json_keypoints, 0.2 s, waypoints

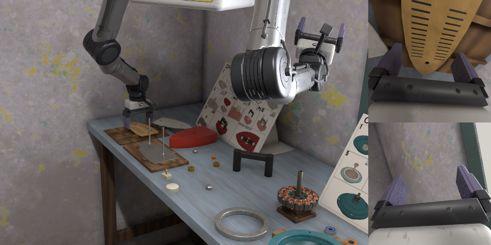R 230 -274 514, 76 17 62, 30 -95 -12, 94. L 305 499 37, 0 0 -100, -95 31 0, 94. Base. Camera -1003 -757 696, 74 58 -34, 62 -79 1
{"right": {"points": [138.7, -294.4, 439.6, 213.4, -220.5, 520.9, 247.6, -328.4, 507.8]}, "left": {"points": [304.9, 498.6, 156.6, 250.7, 516.5, 36.7, 358.9, 480.9, 36.6]}, "base": [0.0, 0.0, 0.000]}

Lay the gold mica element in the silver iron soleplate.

{"right": {"points": [138.8, -294.5, 439.7, 213.5, -220.6, 521.0, 247.6, -328.6, 507.8]}, "left": {"points": [297.1, 473.7, 157.5, 243.0, 491.5, 37.5, 351.2, 455.9, 37.5]}}
